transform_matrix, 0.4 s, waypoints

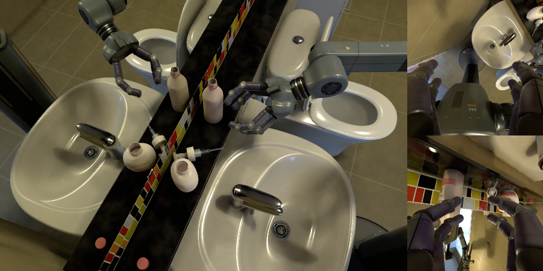R 417 -570 116, 80 -27 -54, 25 96 -10, 54, tips 22 -37 176, 22 36 176, -22 36 176, -22 -36 176. L 367 -52 523, 0 0 -100, 0 -100 0, 151, tips 22 88 176, 22 -88 176, -22 -88 176, -22 88 176. Camera 647 -156 856, -14 -46 -88, -93 37 -4
right matrix: -0.546 0.253 0.799 0.417 0.054 0.962 -0.268 -0.570 -0.836 -0.103 -0.539 0.116; gripper: 0.054; thumb: 0.022 -0.037 0.176; index: 0.022 0.036 0.176; middle: -0.022 0.036 0.176; ring: -0.022 -0.036 0.176
left matrix: 1.000 0.000 0.000 0.367 0.000 -1.000 0.000 -0.052 0.000 0.000 -1.000 0.523; gripper: 0.151; thumb: 0.022 0.088 0.176; index: 0.022 -0.088 0.176; middle: -0.022 -0.088 0.176; ring: -0.022 0.088 0.176

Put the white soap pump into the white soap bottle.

right matrix: -0.814 0.140 0.564 0.461 0.020 0.977 -0.213 -0.534 -0.580 -0.162 -0.798 0.119; gripper: 0.055; index: 0.022 0.037 0.176; middle: -0.022 0.037 0.176; ring: -0.022 -0.037 0.176
